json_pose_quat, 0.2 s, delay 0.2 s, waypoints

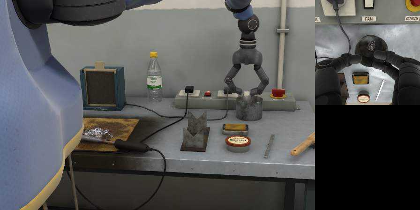R 967 -537 93, -1 0 -100, -7 -100 0, 28, tips 0 -26 159, 15 25 160, -15 24 160. Camera -696 -507 555, 94 18 -29, 18 -98 -3
{"arm": {"position": [0.967, -0.537, 0.093], "rotation": [0.000, -0.999, 0.036, 0.004], "gripper": 0.028, "thumb": [0.000, -0.026, 0.159], "index": [0.015, 0.025, 0.160], "middle": [-0.015, 0.024, 0.160]}}

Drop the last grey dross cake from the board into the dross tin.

{"arm": {"position": [0.925, -0.458, 0.118], "rotation": [0.002, -0.999, 0.035, 0.004], "index": [0.015, 0.024, 0.160]}}
